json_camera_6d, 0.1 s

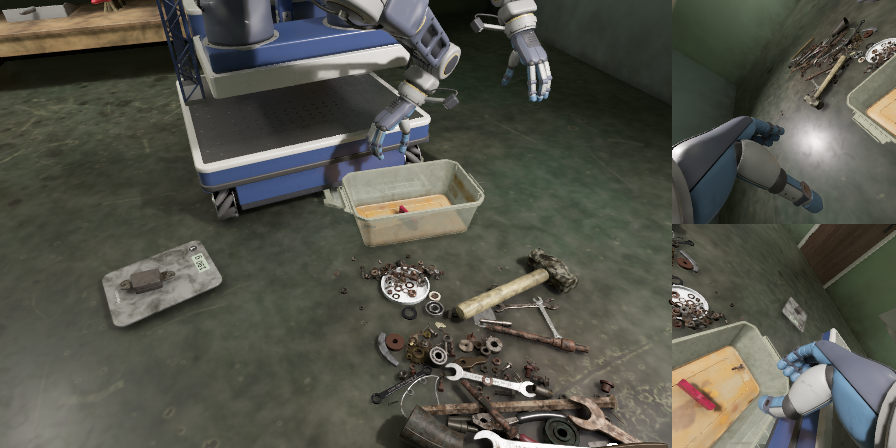R 123 -163 967, 5 78 62, -92 27 -27, 41, tips 13 13 104, 17 66 105, 3 66 105, -11 66 102. L 413 -303 969, 4 78 63, -35 -57 74, 81, tips 13 10 103, 18 -89 104, 3 -89 105, -11 -90 102. Camera 666, -5 -78 -62
{"right": {"position": [0.123, -0.163, 0.967], "rotation": [0.378, 0.561, -0.736, -0.925, 0.270, -0.269], "gripper": 0.041, "thumb": [0.013, 0.013, 0.104], "index": [0.017, 0.066, 0.105], "middle": [0.003, 0.066, 0.105], "ring": [-0.011, 0.066, 0.102]}, "left": {"position": [0.413, -0.303, 0.969], "rotation": [-0.936, 0.252, -0.247, -0.350, -0.574, 0.740], "gripper": 0.081, "thumb": [0.013, 0.010, 0.103], "index": [0.018, -0.089, 0.104], "middle": [0.003, -0.089, 0.105], "ring": [-0.011, -0.090, 0.102]}}

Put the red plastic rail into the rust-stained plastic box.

{"right": {"position": [0.120, -0.166, 0.966], "rotation": [0.376, 0.563, -0.736, -0.926, 0.267, -0.269], "gripper": 0.040, "thumb": [0.013, 0.013, 0.104], "index": [0.017, 0.066, 0.105], "middle": [0.003, 0.066, 0.105], "ring": [-0.011, 0.066, 0.103]}, "left": {"position": [0.413, -0.303, 0.969], "rotation": [-0.936, 0.253, -0.246, -0.350, -0.574, 0.741], "gripper": 0.081, "thumb": [0.013, 0.010, 0.103], "index": [0.018, -0.089, 0.104], "middle": [0.003, -0.089, 0.105], "ring": [-0.011, -0.090, 0.102]}}
